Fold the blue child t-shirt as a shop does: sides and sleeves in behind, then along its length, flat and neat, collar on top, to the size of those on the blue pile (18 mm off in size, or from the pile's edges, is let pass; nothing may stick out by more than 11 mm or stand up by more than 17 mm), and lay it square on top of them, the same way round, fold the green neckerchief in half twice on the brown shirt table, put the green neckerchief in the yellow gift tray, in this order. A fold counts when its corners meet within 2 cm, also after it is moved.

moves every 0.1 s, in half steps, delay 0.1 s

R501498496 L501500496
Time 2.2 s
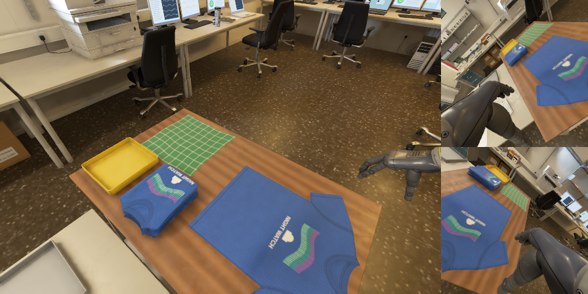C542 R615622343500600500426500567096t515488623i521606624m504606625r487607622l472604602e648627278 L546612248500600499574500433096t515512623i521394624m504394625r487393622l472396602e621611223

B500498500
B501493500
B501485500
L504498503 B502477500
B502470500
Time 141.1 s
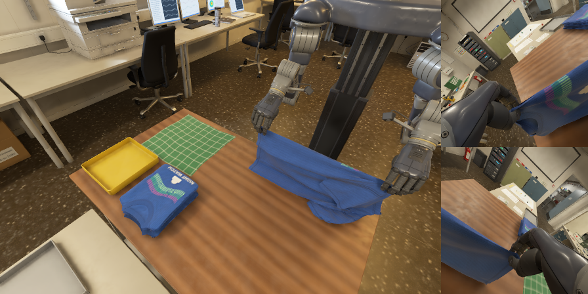C542 R543630414491599489438486423000t516543622i522558625m504557624r487553622l472555609e585635493 L625630349491599489561514578001t516458622i521443625m504443625r488447622l473445610e691632414

R503498505505500497500 L504498503507500495500
R503498505509500491500 L503498505509500491500
R505500507516500486500 L505500507514500488500
R507502509521500485500 L507502507519500485500
R507502509521500485500 L507502509521500483500
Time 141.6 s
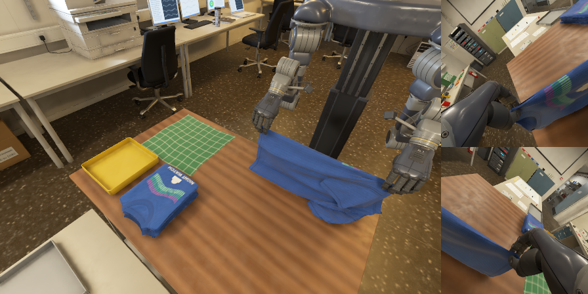C542 R545630416500600501438501422000t516543622i522558625m504557624r487553622l472555609e583638480 L627630350500600500562500579001t516458622i521443625m504443625r488447622l473445610e669638411

R505500509519500485500 L505500507519500485500e323492502
R503500507514500488500 L505498505514500486500e347474506
R500498502509500491500e504498450 L503502507512502490500e389470509
R498500498507500495500e520496452 L497504504507502495500t501489496e434478506
R499504494505498497500e524496461 L495504493503500496500
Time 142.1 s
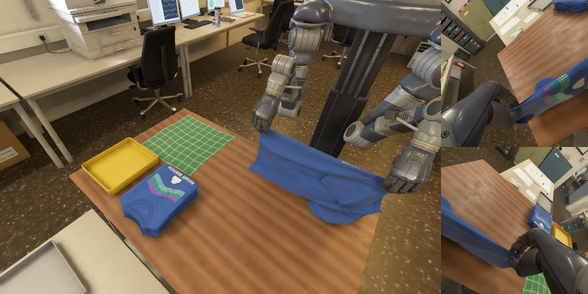C542 R545631417510599513438516423000t516543622i522558625m504557624r487553622l472555609e584638464 L627631352510599514562483577000t516458622i521443625m504443625r488447622l473445610e635633412

R496506489e515496470 L492504487i500509497
R488508484502500498500e506496475 L488506484502500498500
R484508483 L486508484502500498500
R482508483502500498500 L485510481502500498500m501504499r500501500
R485510481502500498500m500498500 L485510481
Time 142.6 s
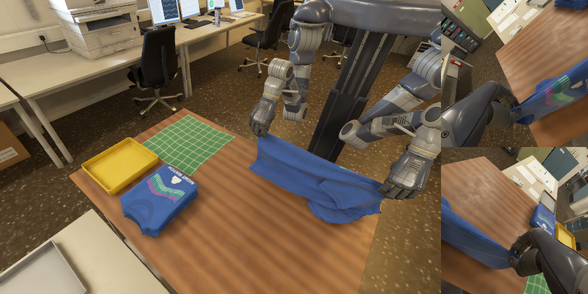C542 R542633413512598516439520423000t516543622i522558625m504557624r487553622l472555609e586636457 L624633347512598516561480577000t516458622i521443625m504443625r488447622l473445610e631631410

R485512481502502498500 L485510481502500498500
R485514479502500498500 L483514479503500496500l500501500
R483518479505500497500i499491497m501498499 L481518477503500496500
R479522476505500497500t500509497r500499500 L481522477505500497500
R481524477505500497500 L481524479505500497500e481490493
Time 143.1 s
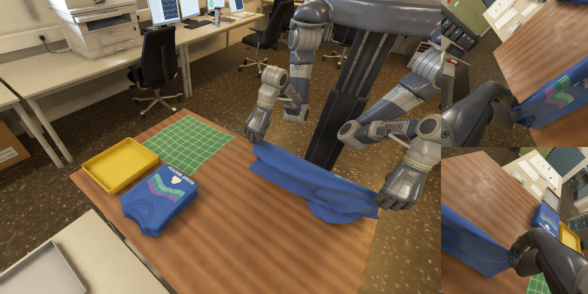C542 R537638406515597519440525424000t516543622i521557625m504556624r487553622l472555609e585635452 L619638341515597519561475576000t516459622i521443625m505444625r488448622l473446610e627630408

R483522479505500497500t500510496m500498499 L483522481505500497500e483492493
R484522483505500497500m500497499l501499500 L485522481503500496500
R488522486 L488524484503500496500
R488524486502500498500 L490524486505500497500
R490526488505500497500 L490524488505500497500e486492496
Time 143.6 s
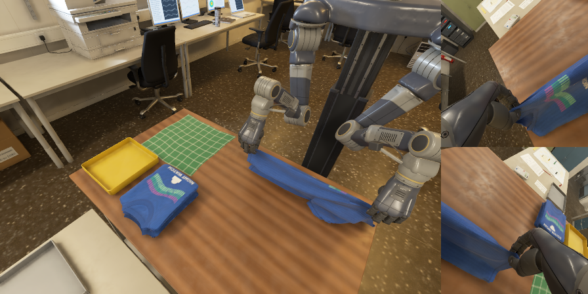C542 R533644401518596523441530425000t516543622i521558625m504556624r487552622l473554609e585634448 L615645336519595524560470574000t516459622i521443625m505444625r488448622l473446610e624628406

R490526486505500497500 L490526488503500496500e484490497
R490524488505500497500 L490526488503500496500
R491522491 L492522489503500496500
R493518491502500498500 L493518491502500498500
R497514493502500498500 L495514495502500498500
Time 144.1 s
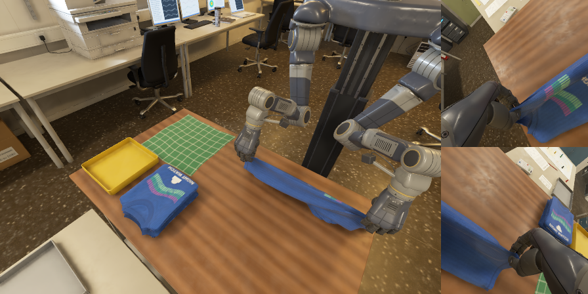C542 R530651398521594527442534426000t516543622i521558625m504556624r487552622l473554609e584633446 L612651333522594527559465573000t516459623i521443625m505444625r488448622l473446610e622627405

R496510497502500498500 L496510497
R498506500
hold
hold
hold
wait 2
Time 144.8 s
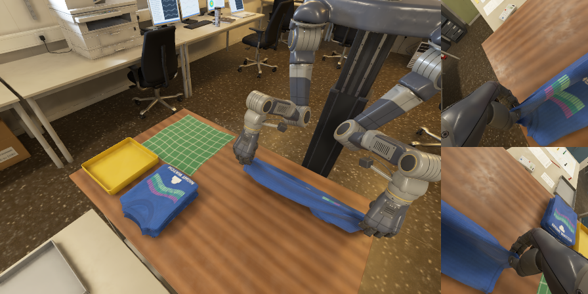C542 R530653397522593528442536427000t516543622i521558625m504556624r487552622l473554609e583633445 L612653332522594527558465573000t516459623i521443625m505444625r488448622l473446610e622627404

L502500500502500500500
hold
R502500502500500498500 L500500502502500498500
R502504502503500496500 L500504502503500496500
R500508500507500495500 L500508500505500495500
R498512500511500492500 L500514500509500491500
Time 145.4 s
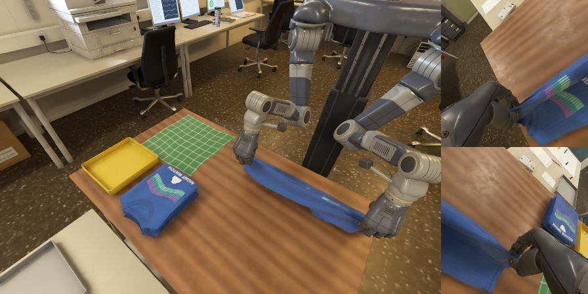C542 R530653397523593529443537427000t516543622i521558625m504556624r487552622l473554609e583633445 L612653332523593529558463572000t516459623i521443625m505444625r488448622l473446610e621626404

R498516498512500490500 L500516500514500490500
R500518498512500490500 L500518500514500490500
R502516500511500492500 L500516500511500492500
R500514500509500493500 L500514500507500493500
R498512500507500495500i499491497 L500510498505500495500
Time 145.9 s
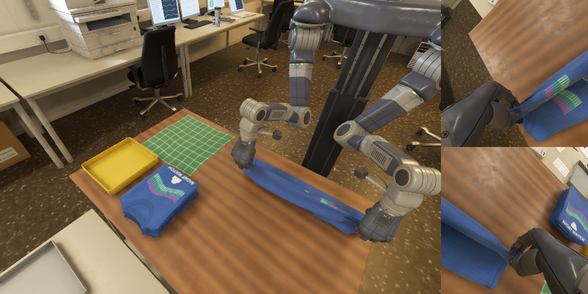C542 R530658397531586540447551432000t516543622i521557625m504556624r487552622l473554609e581630439 L612658332531586540554449567000t516459623i521443625m505444625r488448622l473446610e619624399

R496508497505500497500 L497508495505500497500
R495506493503500496500 L493506493505500497500
R490504488502500498500 L492504489
R488504486502500498500i499491497 L488504486500500498500
R488504484 L486504484
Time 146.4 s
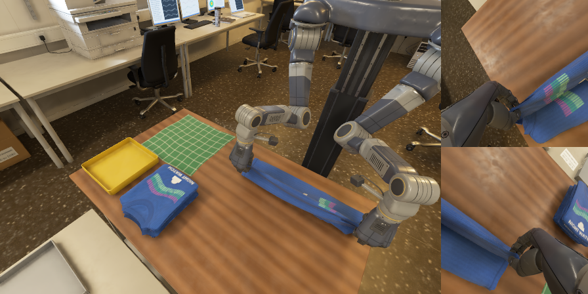C542 R528660395534583543448555435000t516542622i521557625m504556624r487552622l473554609e578628435 L610660330534583543552445565000t516459623i521443625m505444625r488448622l473446610e617622395

R488506486 L488506486
R488506486 L488506486500500500500
R488508486 L488508486
R486508484 L488508486
R486508484e493486481 L488508484
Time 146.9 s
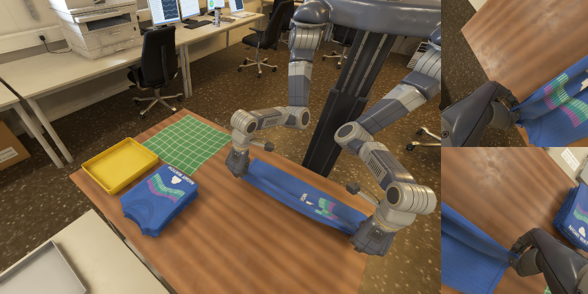C542 R525662391535583544449556435000t516542622i521557625m504556624r487552622l473554609e576627432 L607662326535583543552444565000t516459623i521443625m505444625r488448622l473446610e615620392

R488510486 L486510484
R490510486 L488512486
R490512488 L490512488
R490514488500500502500 L489512490
R490514488 L492512489498500502500
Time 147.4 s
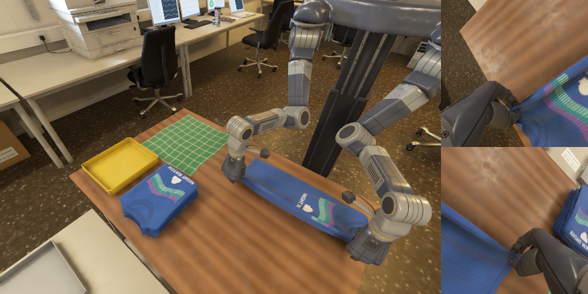C542 R521665386535583544449556435000t516542622i521557625m504556624r487552622l473554609e574624428 L603666321535583544552444565000t516459623i521443625m505444625r488448622l473446610e614618388

R493512491498500502500 L493514491
R493512493 L493514493498500502500
R495512495498502502500 L495510493e495492493
R497510495 L497510495498500502500
R498510498 L496510497
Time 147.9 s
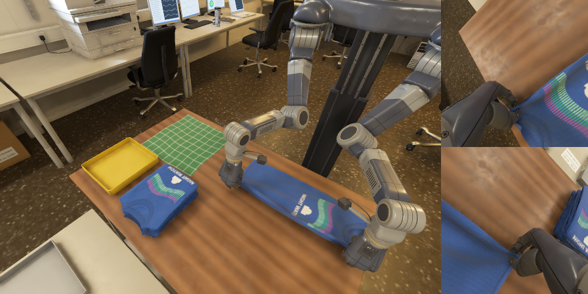C542 R519669383534584542447554434000t516542622i521557625m504556624r487552622l473554609e573623427 L601669318534584542552446566000t516459623i521443625m505444625r488448622l473446610e614617387

R496510497498500502500 L496510497
R496508497 L498506498500500502500
R498508498 L500506498
L500506498
R500502500 L500504500498500500500
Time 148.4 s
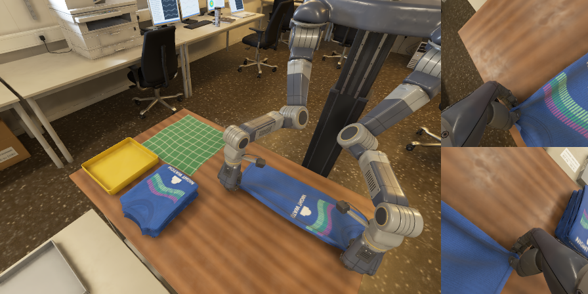C542 R518672382533585542447553434000t516542622i521557625m504556624r487552622l473554609e572623427 L600672317533585542553447566000t516459623i521443625m505444625r488448622l473446610e614617386

hold
hold
hold
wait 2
R502500502498498502500 L502498502500500502500
Ri500491497 L502498502498500502500
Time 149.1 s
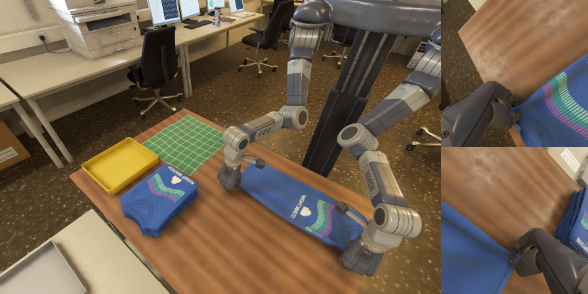C542 R518672382533585541447553434000t516542622i521557625m504556624r487552622l473554609e572623428 L600672317533585541553447566000t516459623i521443625m505444625r488448622l473446610e615618386

R502498502495500503500t500507498i500493498m500499500r500501500l500501500 L500500500495500503500t500492498i499507498m500502499r500499500l500498500
R500498500495500505500t499497500i500499499m500503500r500506500l499506500 L500500500495500505500t499502501i500501500m499498500r500494500l500495500
R500498500493500505500t499492502i500503500m500505501r500508500l499508500 L502498502493500505500t499507501i500497500m499496500r500492500l499492500
R502498500493500505500t499490502i500505500m500505501r500508500l500508500 L500498500493500505500t499509501i500496500m500495500r500492500l500494499
R502500502493500505500t499489502i500507501m500505501r500506500l500507500 L500498500493500505500t499511501i500493500m500494500r500493500l500493500
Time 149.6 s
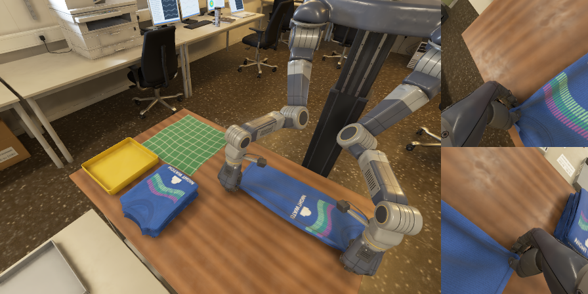C542 R517672382530588537446548431007t515537624i521558625m504559625r487559622l472561609e574625430 L599673316530588537555452569007t516463624i521441625m504441625r488442622l472440609e616619389

R500498500493500505500t500494500i500504500r500504500 L500498500493500505500t500506500i500496500m500496500l500495500
R500498500495500505500t500495500i500504500m500504500r500505500l500505500 L500498500495500505500t500505500i500496500m500496500r500495500l500494500
R498498500495500505500t500498500r500503500l500503500 L498498500495500505500t500503500i500497500m500496500r500496500l500495500
R496498497495500503500t500496500i500504500m500505500r500505500l500504500 L498498498495498505500t500504500i500496500m500496500r500495500l500495500
R497498495495500503500i500503500 L496498497495500503500t500504500i500496500m500496500r500496500l500496500
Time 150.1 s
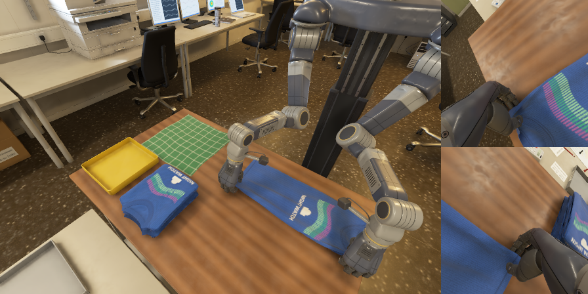C542 R517672381525591533444541429022t515528625i521565625m504565625r487566622l472568609e576627432 L599672316526591532557459571023t515472624i521434625m504434625r488434622l472432609e617621391

R497496495495500503500t500496500i500504500m500504500r500504500l500504500 L496496497495500503500t500504500i500496500m500496500r500496500l500496500
R499496496495500505500i500503500m500503500r500503500 L497496495495500503500t500504500i500496500m500496500r500497500l500496500
R498492498493500505500t500497500i500503500m500503500r500503500l500503500 L499494496495500505500
R496490497493500503500t501497500i500503500m500503500r500503500l500503500 L499490496493500505500t500502500i500498500m500498500r500498500l500498500
R496486497495500503500 L498484498493500505500
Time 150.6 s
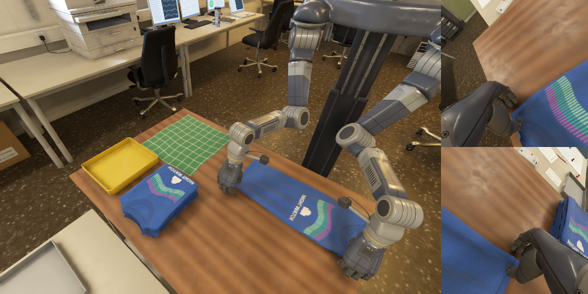C542 R516671379522593528442536427033t514523624i521571625m504571625r487572622l472573609e576627433 L598672314522593528558464573034t515478624i521429625m504428625r488428622l472426609e617622392

R496482497495500505500t500498500i500502500m500502500l501502500 L496480497495500505500t500502500i500498500m500499500r500498500l500498500
R498478500493500505500 L498478498495500505500m500499500
R500476500493500505500t500498500i500502500m500501500r500501500l500502500 L500476500493500505500t500502500i500498500m500498500r500498500
R506470503493500507500i500501500 L503470505491500507500
R511462508491498509500t500498500i500501500m500501500r500502500 L506464511491500507500t500502500i500499500l500499500e499502518
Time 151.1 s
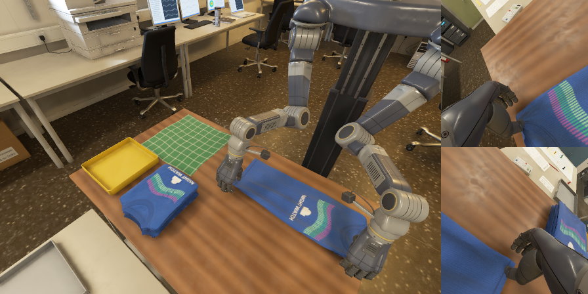C542 R515666378518596523441529425038t515520624i521574625m504573626r487574622l473576609e578628435 L597666313518596522560471575039t515480624i521426625m504426625r488426622l472424609e618622395

R519456511491496509500i500501500m500501500 L509456518491500507500r500499500e499504522
R522454514489496506500m500502500l500501500 L510452524491500509500i500499500m500499500r500499500l500498500
R524456512491494507500t500499500i500501500 L512454524491500509500
R526458512491494507500t500499500i500501500r500501500l500501500 L512458524493500507500i500499500m500499500r500499500
R531462509491494505500 L510464526493500505500
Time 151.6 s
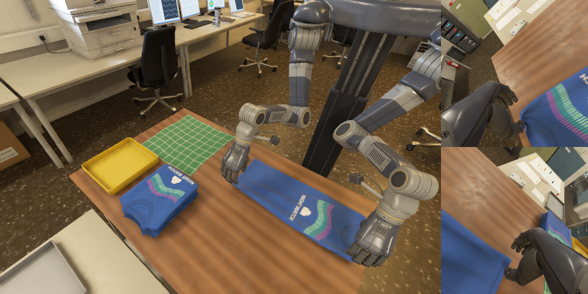C542 R519656381510598515442518421041t515519624i521575625m504575626r487575622l472577609e581631440 L599656317511598514561482577041t514481624i521425625m504425625r488424622l472422609e619624400

R533468507493494505500t500499500i500501500l500501500 L508468528493500505500t501501500i500499500m500499500r500499500
R540470504493492505500 L507470530493500505500
R546470503493490503500t500499500m500501500r500501500e516504517 L509470534495500505500r500499500l500499500
R551470500493490503500 L509470536495500505500
R553472498495490503500t500499500i500501500l500501500 L506472537495500505500t500501500i500499500m500499500
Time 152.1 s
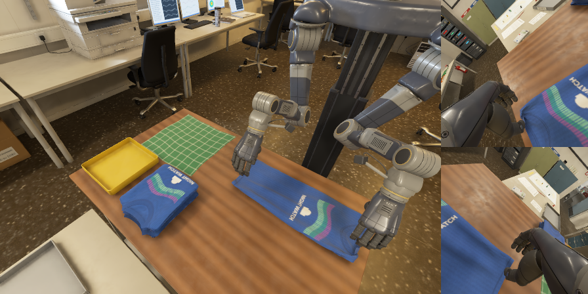C542 R530646382504600507448509415043t515518624i521576625m504576626r487577622l472578610e585634448 L601646325506600507562491578043t515482624i521424625m504424625r487423622l472421609e625628408

R555474497495490503500 L506474537495500505500e516508525
R555476497493490503500 L507476535495500503500l500499500
R551476496493490503500 L505478535495500503500
R547480497496490501500 L505480533497500504500
R543482497496492501500 L504482527497500504500
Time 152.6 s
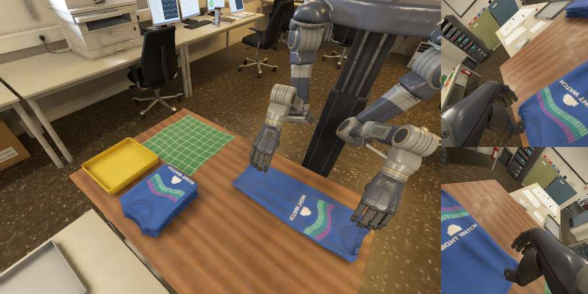C542 R544639380500600502456502410045t515517624i521577625m504577626r487577622l472579610e587635453 L602639335501600502562498578045t515483624i521423625m504423625r487423622l472420609e631631415

R537486496498494502500 L502486523
R525490498498496500500 L501490516498500502500
R514494498498496500500 L502494511
R508496501
hold
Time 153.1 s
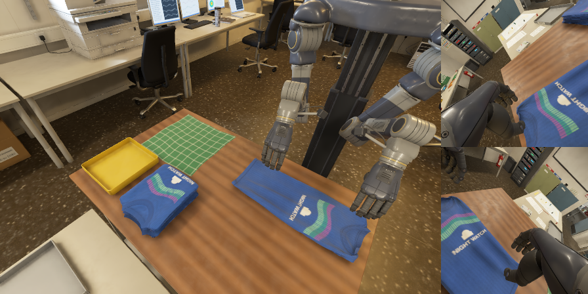C542 R551636379500600500460500408045t515517624i521577625m504577626r487577622l472579610e588636455 L602636339500600500562500578045t515483624i521423625m504423625r487423622l472420609e634632417

L502500502
hold
Li500499500
Lt515493501i500489500m500495501r500499500
Lt540474494i502467495m500480503r499488501l499496499
Lt551452478i504447481m500456498r498468499l495485496
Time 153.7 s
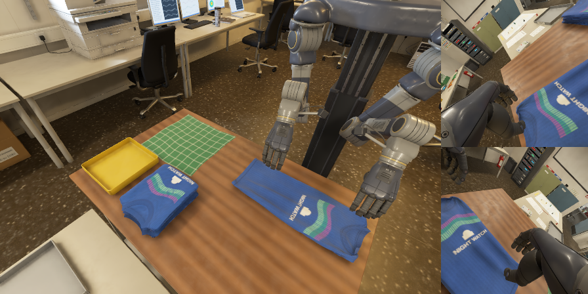C542 R551636380500600500460500408045t515517624i521577625m504577626r487577622l472579610e588636455 L602637339500600500562500578047t524480625i521416626m504420626r487422622l472420609e634632417

Lt536437461i505452477m501441484r497452489l492474490
Lt501436455i504468478m501453480r496452480l491466481
Lt485457468r498471483l493473482
Lt484481487i501494493m500490491r499488491
Lt492496500i500498497m500492492r499491491l499495494
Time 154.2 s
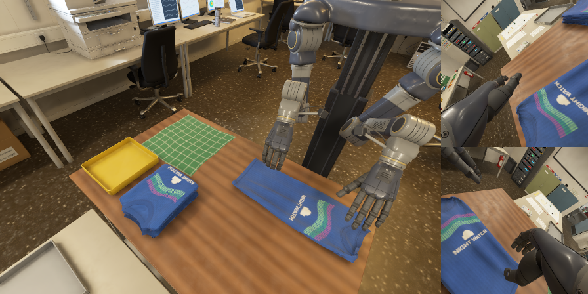C542 R551636379500600500460500408045t515517624i521577625m504577626r487577622l472579610e588636455 L602637339500600500562500578027t560398574i527358599m505354609r483363605l461380589e634632417

Lt497499501l499498497
L501502506l499498497
L500506510498500502500l499498497
L501514518495500503500t502501500
L503516521493500505500t501501500
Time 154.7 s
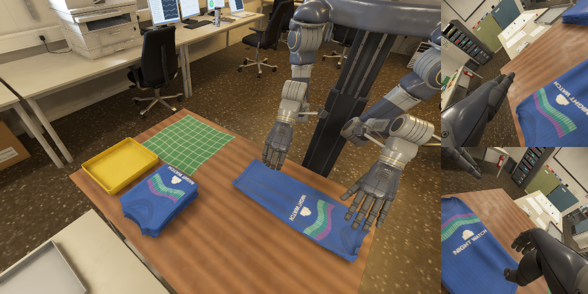C542 R551636379500600500460500408045t515517624i521577625m504577626r487577622l472579610e588636455 L602638340499600499562502578029t555396574i527357597m504347602r482355597l460379588e641634418

L505516521495500505500t501500500
L501512516495500505500t499499500e604518468
L498506510493500505500
L498506510493500505500
L501514516495500505500t499500500e640472395
